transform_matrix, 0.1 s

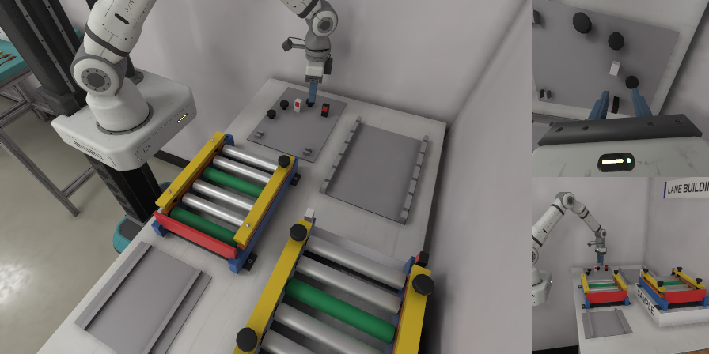R 506 362 936, 0 -1 -100, -32 95 0, 41. Base. Camera 797 -386 1501, -34 53 -78, 86 51 -3
matrix: -0.946 -0.325 -0.002 0.506 -0.325 0.946 -0.005 0.362 0.003 -0.004 -1.000 0.936; gripper: 0.041
base: 0.000 0.000 0.000

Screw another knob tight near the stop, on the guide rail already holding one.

matrix: -0.934 -0.356 -0.003 0.505 -0.356 0.934 -0.003 0.365 0.004 -0.002 -1.000 0.929
